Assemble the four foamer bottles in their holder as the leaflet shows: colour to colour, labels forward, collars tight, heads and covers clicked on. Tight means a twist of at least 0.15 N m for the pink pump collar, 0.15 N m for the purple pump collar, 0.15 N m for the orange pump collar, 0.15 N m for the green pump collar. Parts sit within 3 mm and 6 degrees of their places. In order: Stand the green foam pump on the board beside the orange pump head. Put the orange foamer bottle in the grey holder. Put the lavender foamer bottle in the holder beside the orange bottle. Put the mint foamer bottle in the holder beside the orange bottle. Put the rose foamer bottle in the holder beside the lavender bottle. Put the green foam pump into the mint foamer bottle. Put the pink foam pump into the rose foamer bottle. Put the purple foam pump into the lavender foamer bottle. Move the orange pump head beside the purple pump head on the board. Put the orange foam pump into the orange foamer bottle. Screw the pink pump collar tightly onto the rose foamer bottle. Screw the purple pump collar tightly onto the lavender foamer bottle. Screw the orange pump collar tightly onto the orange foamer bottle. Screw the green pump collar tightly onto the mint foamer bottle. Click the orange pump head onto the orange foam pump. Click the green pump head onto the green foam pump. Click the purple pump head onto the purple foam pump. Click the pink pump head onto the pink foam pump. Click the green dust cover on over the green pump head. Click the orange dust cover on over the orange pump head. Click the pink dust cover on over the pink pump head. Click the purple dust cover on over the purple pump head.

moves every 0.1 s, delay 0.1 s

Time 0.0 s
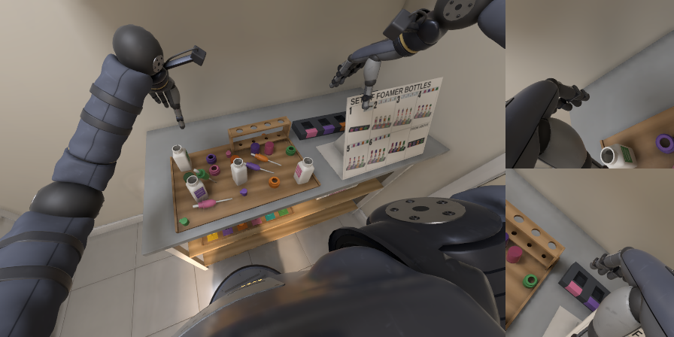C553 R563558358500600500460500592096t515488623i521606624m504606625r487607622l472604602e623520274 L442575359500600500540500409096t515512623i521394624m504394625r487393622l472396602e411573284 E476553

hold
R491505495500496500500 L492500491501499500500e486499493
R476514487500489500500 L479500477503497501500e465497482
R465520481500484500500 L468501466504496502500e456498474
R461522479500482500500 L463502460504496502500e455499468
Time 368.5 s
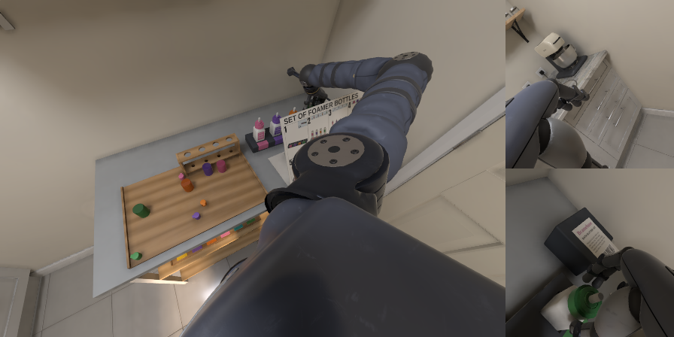C555 R568625427500600499564500577050t515514624i524579626m507579625r490540566l479539559e584544339 L359577203467594510590534474096t515512623i521394624m504394625r487393622l472396602e426529116 E446555

R501500500500460500500
R501500500500465501500
R500500501500468501500
R501499501500472501500
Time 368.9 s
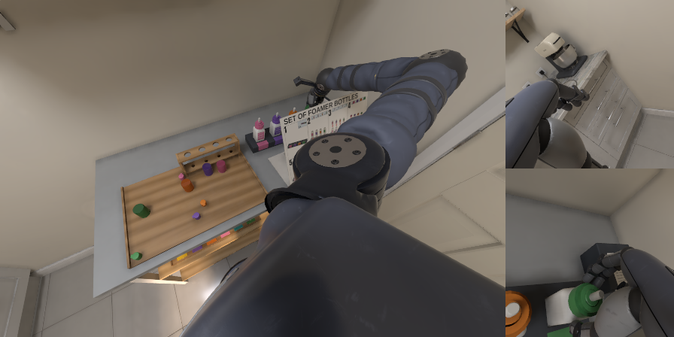C555 R567625427501600499510501599050t515514624i524579626m507579625r490540566l479539559e588541335 L359578203467594510590534474096t515512623i521394624m504394625r487393622l472396602e426529116 E446555

R501499501501474500500
R501499501501474500500e505515496
R501500500500473500500
R500500500500472500500
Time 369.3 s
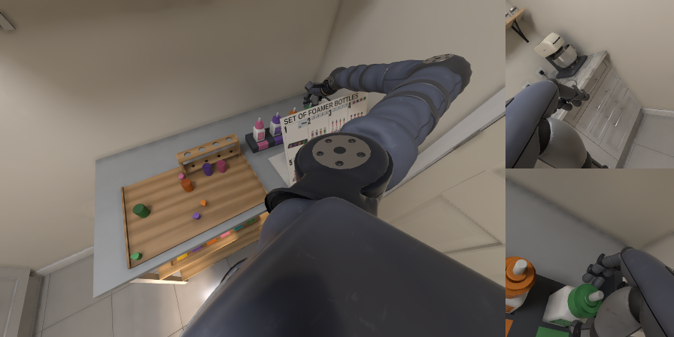C555 R568625427501600500471501596050t515514624i524579626m507579625r490540566l479539559e590546333 L359577203467594510590534474096t515512623i521394624m504394625r487393622l472396602e426529116 E446555

R499500500500471500500
R499499500500477500500
R499499500501489500500
R500500500
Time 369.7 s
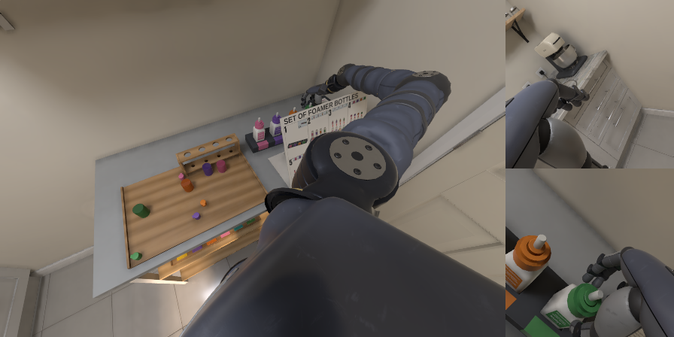C555 R568624427501600500439500579050t515514624i524579626m507579625r490540566l479539559e588551335 L359577203467594510590534474096t515512623i521394624m504394625r487393622l472396602e426529116 E446555

hold
hold
Rt500509500i500491500m500492500
Rt500504500i499498500m500499500
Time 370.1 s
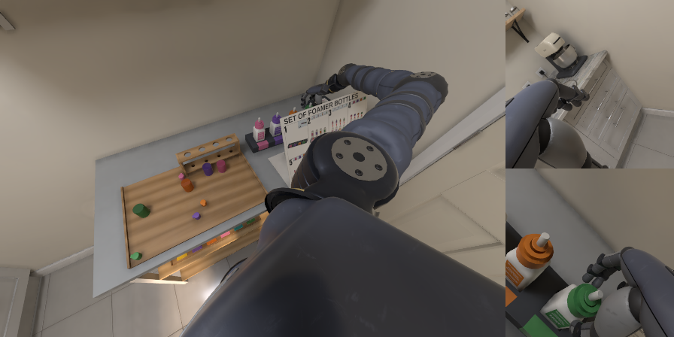C555 R568624427501600501438500579050t515514624i524579626m507579625r490540566l479539559e588551335 L359577203467594510590534474096t515512623i521394624m504394625r487393622l472396602e426529116 E446555

Rt501514498i499493499m499494499r500500498l500500499
Rt500504500i500494500m500495500r500500501l500500501
Rt500499500i500498500m500496500r500500501
Rt500502500m500500501l501500501
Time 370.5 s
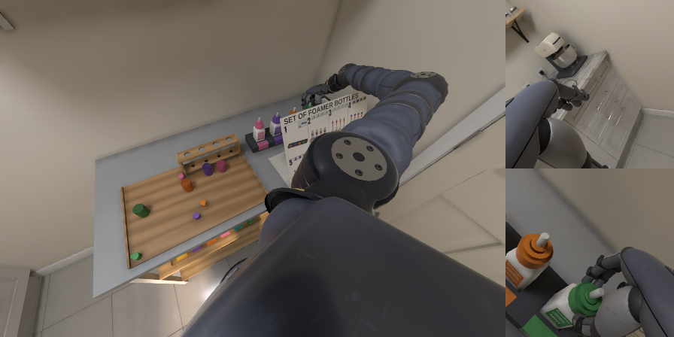C555 R568625427501600500438500579037t515521624i524573626m506573625r490540566l478539559e588551335 L359577203467594510590534474096t515512623i521394624m504394625r487393622l472396602e426529116 E446555

Rt501517496i499495498m500497498r500500498l501500498
Rt503529492i499488497m499491497r500500497
Rt503532489i498484496m499486495l500500497
Rt503529490r500500497l500500497
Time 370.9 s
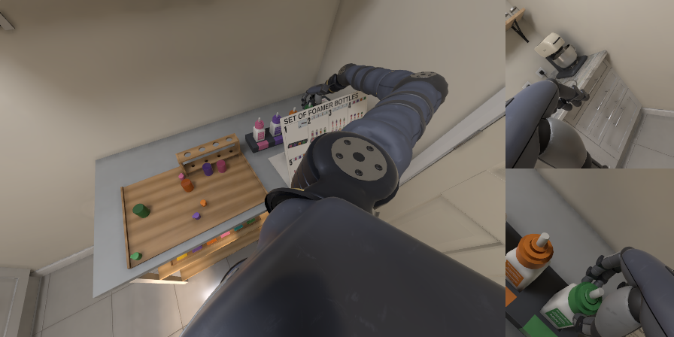C555 R568625427501600500438500579034t515524624i524573625m506573625r490540564l479539558e588551335 L359577203467594510590534474096t515512623i521394624m504394625r487393622l472396602e426529116 E446555

R500500500500506500500t503530490i498482496m500484495r500500497
R500500500499518500500r500500497l501501498
R501500499500526500500t503529490m500485495r500500497l501501498
R500500499501528500500t503527491i498485496m500487496l500501498
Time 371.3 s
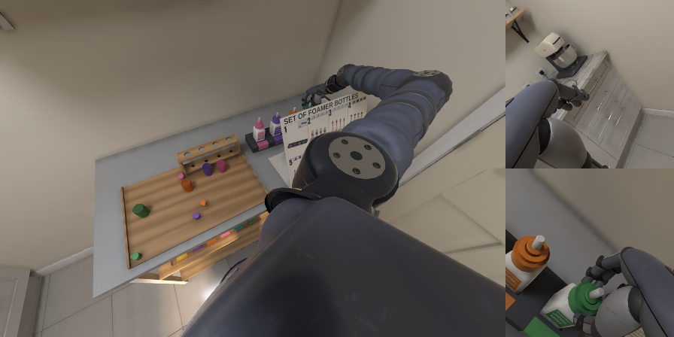C555 R568625427501600499449501586033t515524624i524573625m506572625r490540561l479540555e589550334 L359577203467594510590534474096t515512623i521394624m504394625r487393622l472396602e426529116 E446555

R500500500500527500500t503524493i498486497m500489497r500501497l500500498
R499500500500525500500t503523493i498487497m500490497l500500498
R499500500500525501500t503521494i499488497l500501498e496490504
R499500500500527501500m500490497r499501498
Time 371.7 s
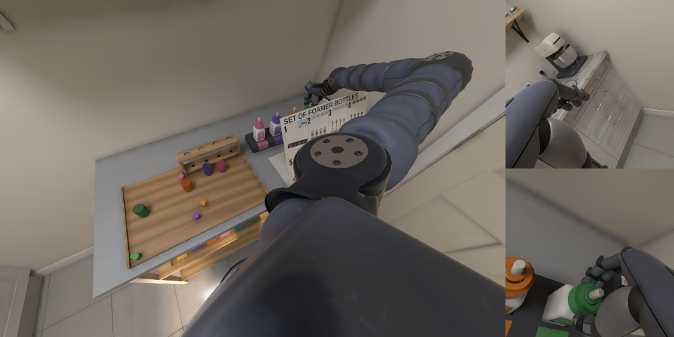C555 R568625427501600500491500600034t515524624i524573625m506572625r490541558l479541552e588540334 L359577203467594510590534474096t515512623i521394624m504394625r487393622l472396602e426529116 E446555

R500501500500531500500t503520494m500491497e496503505
R500500501500534500500r499501499
R500500501500539500500t502522494m500490497r500502499
R500501501500545499500t503525493i498486497m499489497
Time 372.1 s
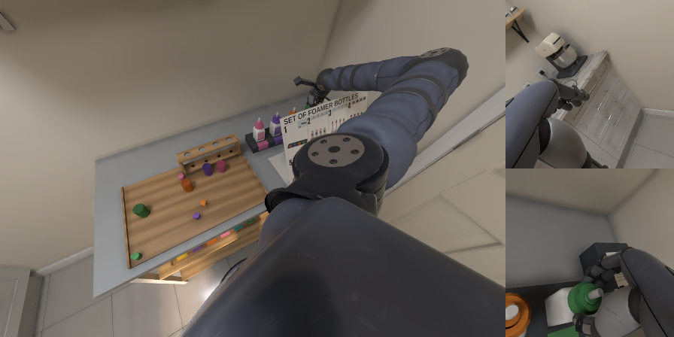C555 R568625427500600500538500593034t515523624i524573625m506572625r490542556l478542551e585542338 L359578203467594510590534474096t515512623i521394624m504394625r487393622l472396602e426529116 E446555

R500500501500547499500t503526492
R500500501500548500500
R500501500500548500500
R500501500500548500500
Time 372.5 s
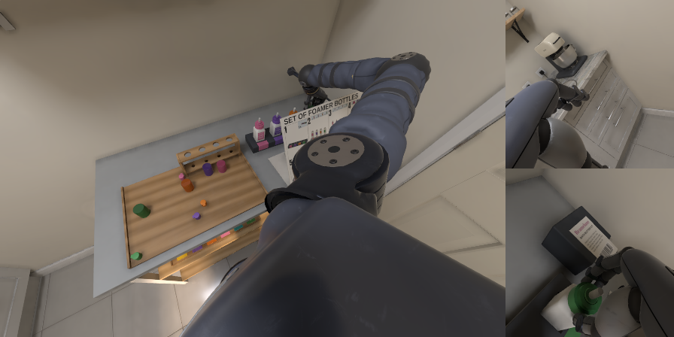C555 R568625428500600501589500546033t515523624i524572625m506571625r490543556l478542551e574549347 L359578203467594510590534474096t515512623i521394624m504394625r487393622l472396602e426529116 E446555

R500501500500546500500
R500501500499543500500
R499501499499534500500t503525493
R499501499499517499500
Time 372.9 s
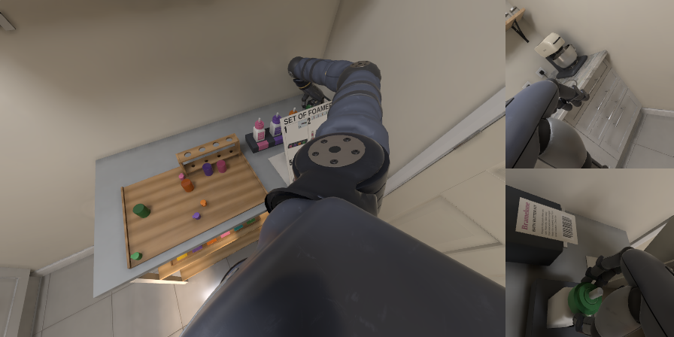C555 R568625427500600500598500481033t515524624i524573625m506571625r490543556l478542551e557557356 L359578203467594510590534474096t515512623i521394624m504394625r487393622l472396602e426529116 E446555

hold
R500500500500500500500
hold
Rt502513497i499493499m500494499
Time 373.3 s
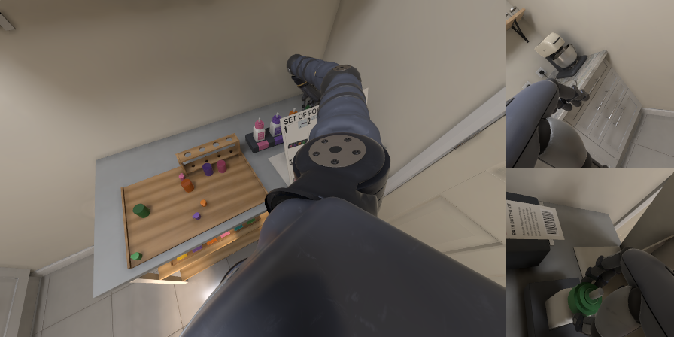C555 R568625427501600500596499473033t515523624i524573625m506571625r490543556l478542551e555557357 L359578203467594510590534474096t515512623i521394624m504394625r487393622l472396602e426529116 E446555

R500500500t500501500i500499500m500499500
Rt500499500i500501500m500501500
Rt500498500i500502500m500503500
Rt500497500i500504500m500504500
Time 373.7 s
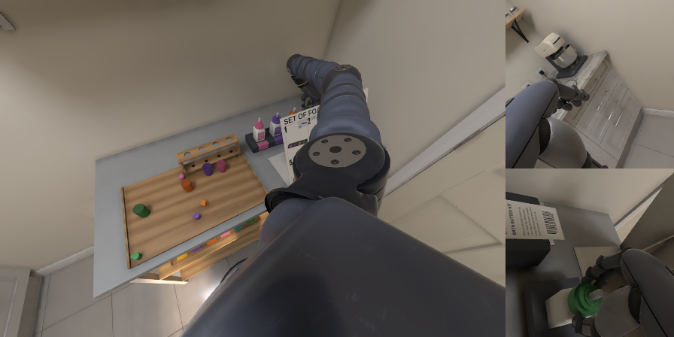C555 R568625427501600500596499473038t515521624i524574626m506573625r490543556l478542551e555557357 L359578203467594510590534474096t515512623i521394624m504394625r487393622l472396602e426529116 E446555

Rt500493500i500507500m500507500r500499502l500499502
Ri500505500m500505500r500498504
Ri500502500r500496505l500498505
Rm501500500r500499506l500499503
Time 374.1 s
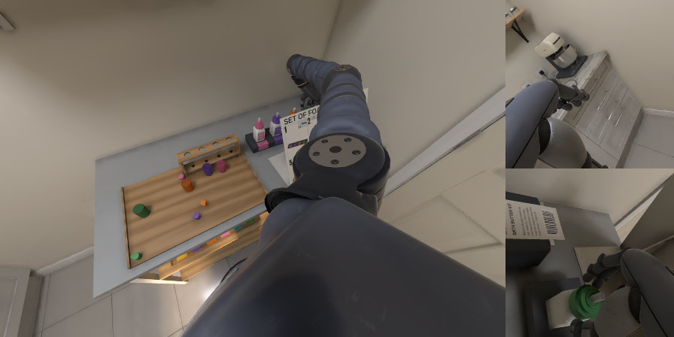C555 R568625427501600500596499473050t515515624i524580626m506579625r490541559l478540554e555557357 L359578203467594510590534474096t515512623i521394624m504394625r487393622l472396602e426529116 E446555

Rr500500504
R501500500500492500500r500501503l501500502
R501500501500474500500r500500502
R501499500500460501500r500500502
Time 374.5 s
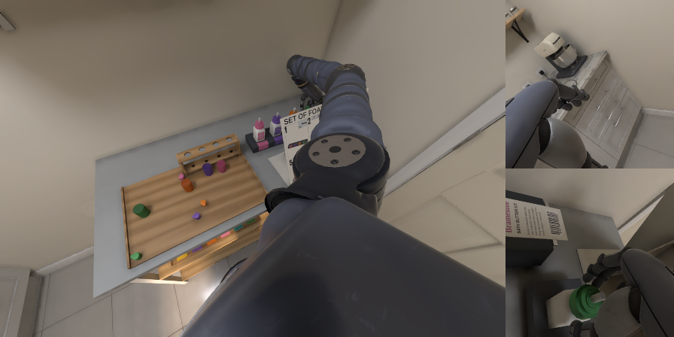C555 R568625427501600500600499491050t515514624i524580626m507579625r490541564l479540557e562555354 L359578203467594510590534474096t515512623i521394624m504394625r487393622l472396602e426529116 E446555

R501499498500454501500l500500502
R501499499500451501500r500500501
R500500500500450501500e537481474
R499500500500450501500l500500501
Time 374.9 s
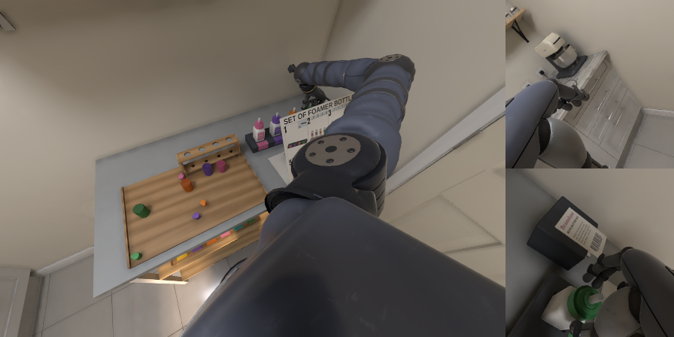C555 R568625428500600500580500560050t515514624i524580626m507579625r490541566l478540559e579546344 L359577203467594510590534474096t515512623i521394624m504394625r487393622l472396602e426529116 E446555

R499500500500449501500
R501499500500452501500
R501499500500461501500
R501499501501469501500
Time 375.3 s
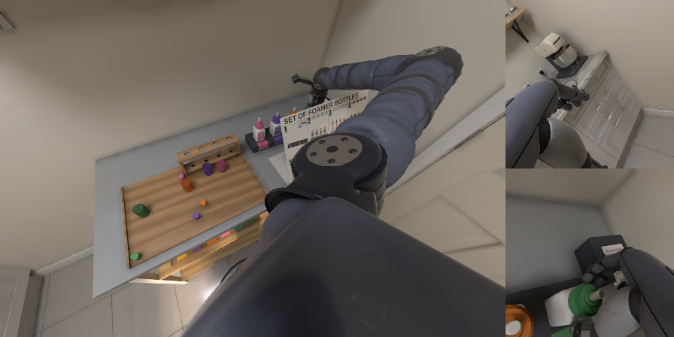C555 R567625427500600499523501597050t515514624i524580626m507579625r490541566l478539559e587540336 L359577203467594510590534474096t515512623i521394624m504394625r487393622l472396602e426529116 E446555

R501500501501473501500
R501500501500474500500
R501499501500475500500e506512494
R501499501500475500500
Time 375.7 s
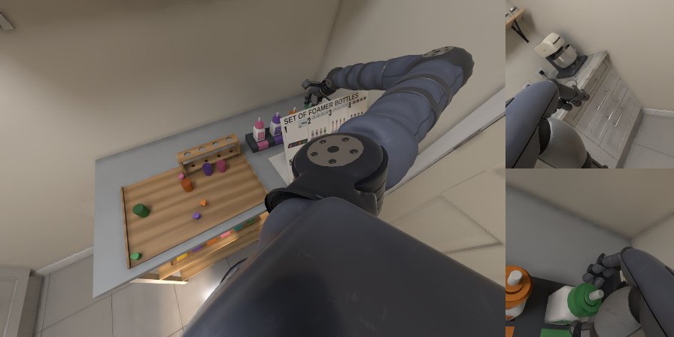C555 R568625427500600499484501599050t515514624i524580626m507579625r490541566l478539559e589542334 L359577203467594510590534474096t515512623i521394624m504394625r487393622l472396602e426529116 E446555

R500500500500474500500e504521498
R499500500500478500500
R499499500501488501500
hold
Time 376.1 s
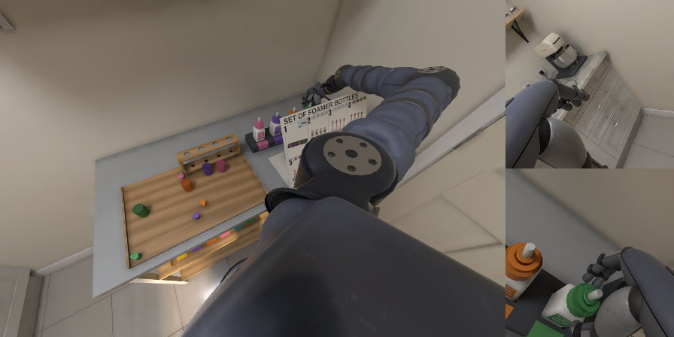C555 R568624427500600499456500590050t515514624i524580626m507579625r490541566l478539559e589549333 L359577203467594510590534474096t515512623i521394624m504394625r487393622l472396602e426529116 E446555

hold
hold
Rt500507500i500493500m500493500
Rt500502500i500498500m500498500
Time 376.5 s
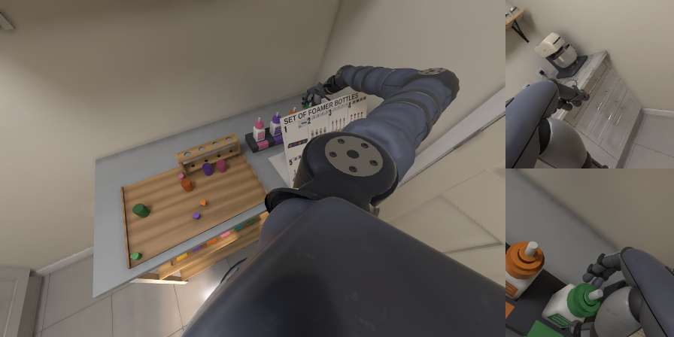C555 R568624427499600500455500589048t515515624i524578626m507578625r490541566l478539559e590549333 L359577203467594510590534474096t515512623i521394624m504394625r487393622l472396602e426529116 E446555

Rt501512499i499494499m500495499r500500499l501500499
Rt500504500i500494500m500495500r500500501l501500500
Rt500504500i500495500m500495500
Rt500497500i500501500m500496500
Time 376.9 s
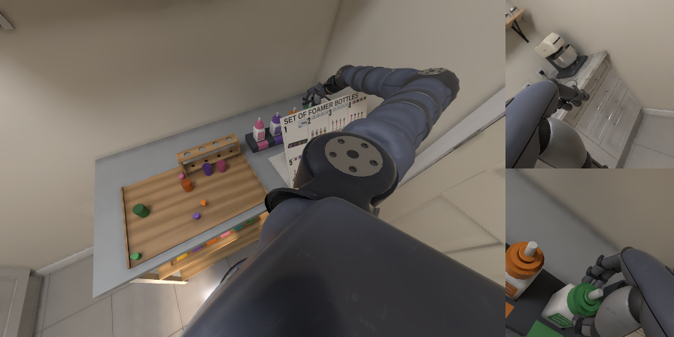C555 R568624427500600500455500589037t515520624i524573626m507572625r490541566l479539559e590549333 L359577203467594510590534474096t515512623i521394624m504394625r487393622l472396602e426529116 E446555

Rt501509498i499496499r500500499
Rt502522495i499490498m499493498r500500497l500500498
Rt502528492i499486497m499490496
Rt502522495i499488498m499491497r500500497l500500497
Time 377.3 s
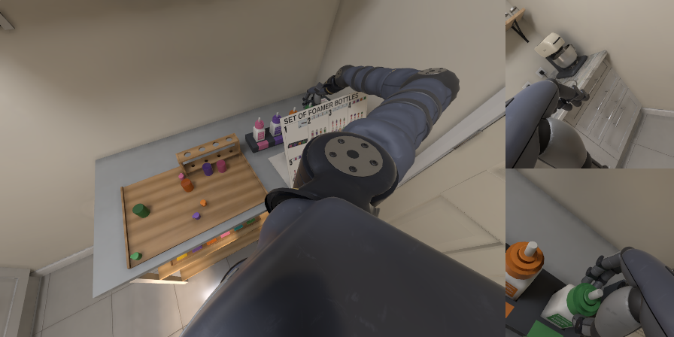C555 R568624427500600500455500589034t515523624i524573625m506571625r490541564l479540558e590549333 L359577203467594510590534474096t515512623i521394624m504394625r487393622l472396602e426529116 E446555

R500500500500504500500t502522494i498486497m500489496r500500497
R500500500499514499500i498487497m500490497r500500497l501500498
R500500500499522499500t502520495r500500497l501501498
R500500500500525500500i499488497m500491497r500500497l501501498
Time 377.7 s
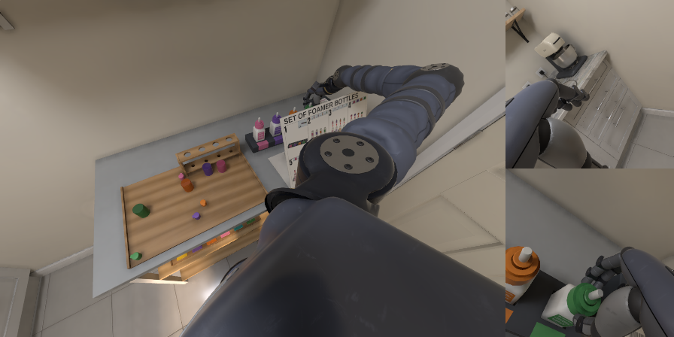C555 R568624427500600499473501596034t515523624i524572625m506570625r490540561l479540555e589545333 L359577203467594510590534474096t515512623i521394624m504394625r487393622l472396602e426529116 E446555

R500500499500526500500t502519496i499489498l500500498
R499501499500526500500m500492498r500501497l500500498
R499501500500527500500t503518496i499490498l500500498e497499503
R500500501500528500500t503520495i499489498
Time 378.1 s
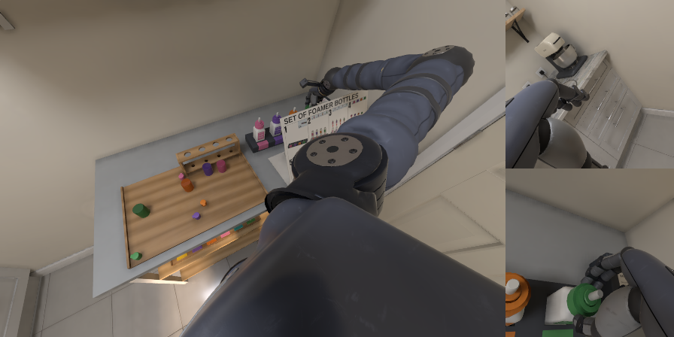C555 R568625427500600499512501599034t514522624i524572625m506571625r490541558l479540552e588540335 L359577203467594510590534474096t515512623i521394624m504394625r487393622l472396602e426529116 E446555

R500501501500534500500t504522494m499491497r499501499l500501499
R500501500499543499500t504523493i498488497m499490496r499501499
R500501501499549499500t504522494
R500501502500550499500m500491497r500501499l500501499
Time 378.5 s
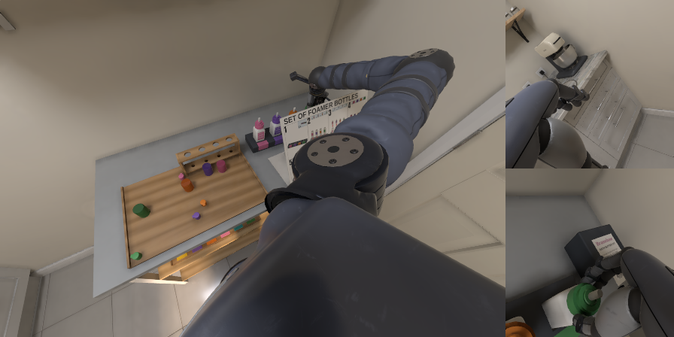C555 R568625428499600499567501575033t515523624i524572625m506570625r490542556l478541551e582544341 L359577203467594510590534474096t515512623i521394624m504394625r487393622l472396602e426529116 E446555

R500501501500549499500t503522494
R500501500499549499500
R500501500499549500500
R500501500499547500500
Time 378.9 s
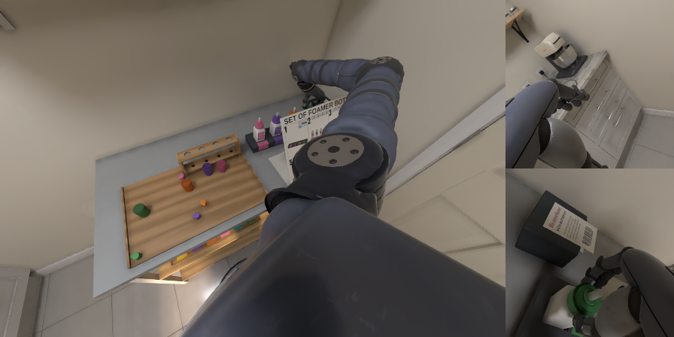C555 R568625428499600500599501510033t515522624i524572625m506570625r490543556l478542551e567552352 L359577203467594510590534474096t515512623i521394624m504394625r487393622l472396602e426529116 E446555

R499501500499533499500
R499501499499514499500
R500501499500503500500
hold
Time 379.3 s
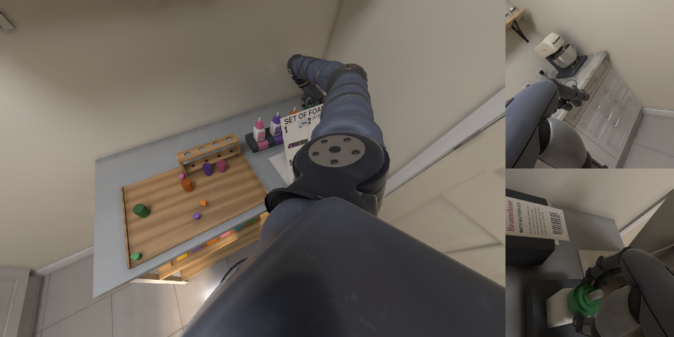C555 R568625427500600499598500480033t515523624i524572625m506570625r490543556l478542551e558556356 L359578203467594510590534474096t515512623i521394624m504394625r487393622l472396602e427529116 E446555

Rt503516496i499491498m500494498
hold
Rt503515497i499492498
Rt501507499i499496499m500497499
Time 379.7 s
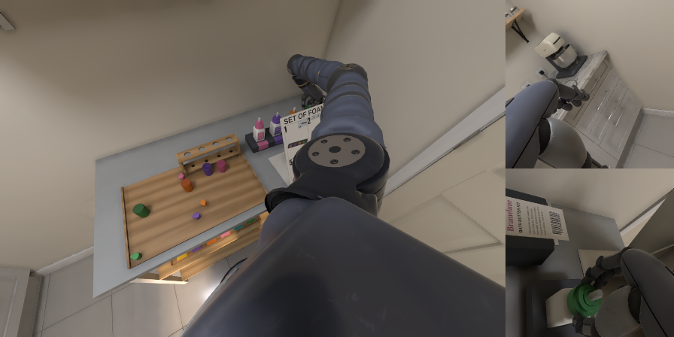C555 R568625427500600499598500481034t515522624i524572625m506570625r490543556l478542551e558556356 L359577203467594510590534474096t515512623i521394624m504394625r487393622l472396602e426529116 E446555

Rt499500500i500501500m500501500
Rt500499500i500502500m500502500
Rt500498500i500503500m500503500
Rt501497500i500504500m500504500
Rt501493500i500506500m500507500r500498502l500499501
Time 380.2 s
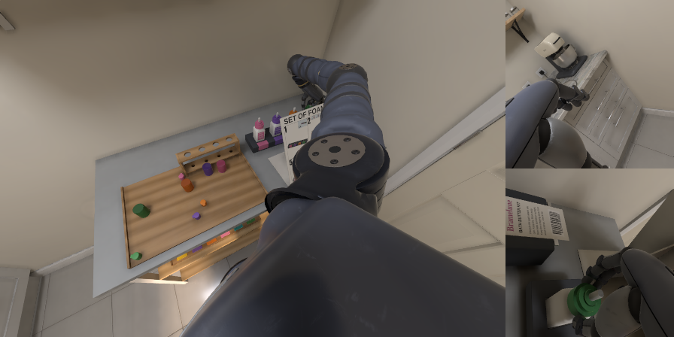C555 R568625427500600499598500481039t514520624i524575625m506573625r490543556l478542551e558556356 L359577203467594510590534474096t515512623i521394624m504394625r487393622l472396602e426529116 E446555

Rt501495500i500504500r500498506l501498505
Rr500500505l500498504
Rt500499500r500499503l501498504
Rr500500502l501498503
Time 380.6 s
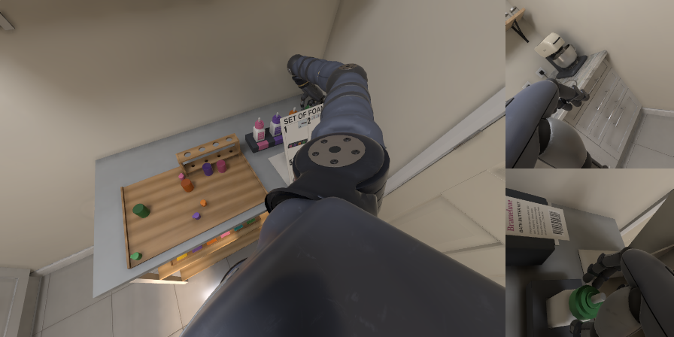C555 R568625427500600499598500481050t515515624i524579625m506579625r490541561l478540555e558556356 L359577203467594510590534474096t515512623i521394624m504394625r487393622l472396602e426529116 E446555

R500500501500486500500r500500502l501499503
R501500501500467500500r500500502
R502499499500457500500r500500502
R501499498500454501500r500500502l500500501
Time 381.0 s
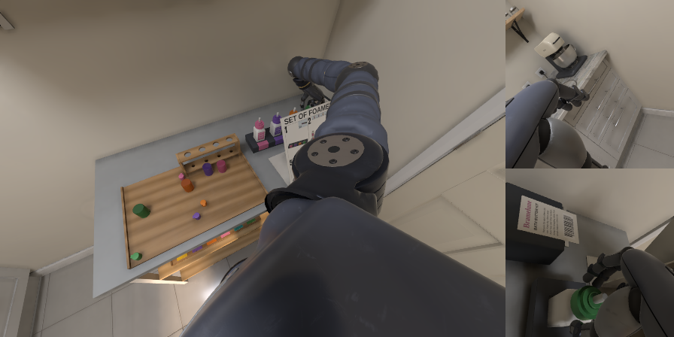C555 R568625428501600499599500513050t515514624i524579625m506579625r490541563l479539558e570551350 L359577203467594510590534474096t515512623i521394624m504394625r487393622l472396602e426529116 E446555

R500499499500453501500r500500502l500500501e536481476
R499500500500453501500
R499500500500454501500l500501501
R500500500500454501500e522488479
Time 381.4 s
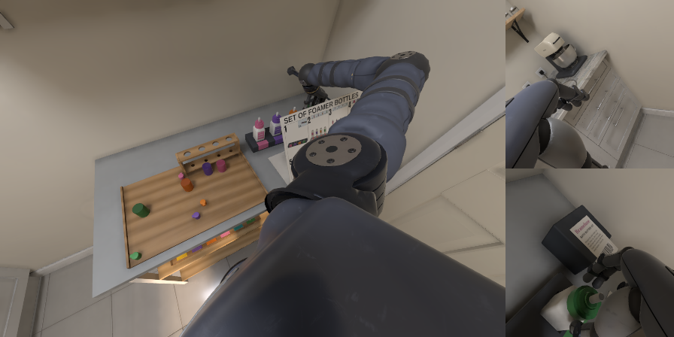C555 R568624427501600499567500575050t515514624i524579625m506579625r490541565l479539559e583542340 L359577203467594510590534474096t515512623i521394624m504394625r487393622l472396602e426529116 E446555

R501500500501459501500
R500500500501466502500
R500500500500470501500
R501499501500472501500
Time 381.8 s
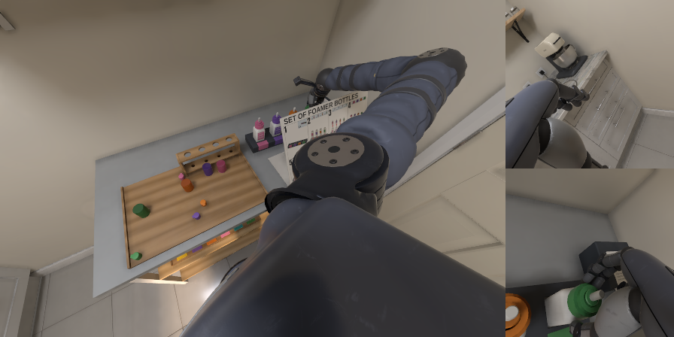C555 R568625427500600499520501598050t515514624i524579625m506579625r490541566l479539560e587541336 L359577203467594510590534474096t515512623i521394624m504394625r487393622l472396602e426529116 E446555

R501499501500474501500
R501499501501476500500
R501500500501476500500
R500500500500482500500
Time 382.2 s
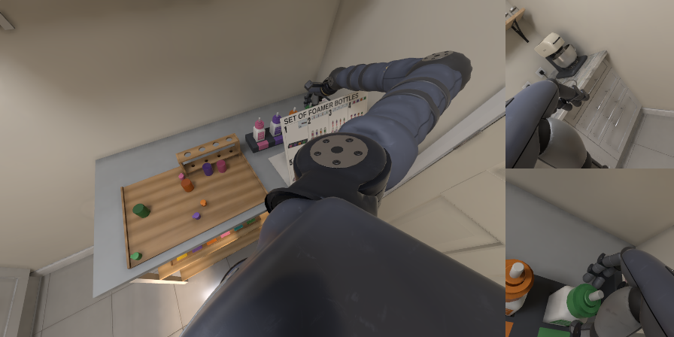C555 R568625427500600499476501597050t515514624i524579625m506579625r490541566l479539560e589544334 L359577203467594510590534474096t515512623i521394624m504394625r487393622l472396602e426529116 E446555

hold
hold
hold
hold
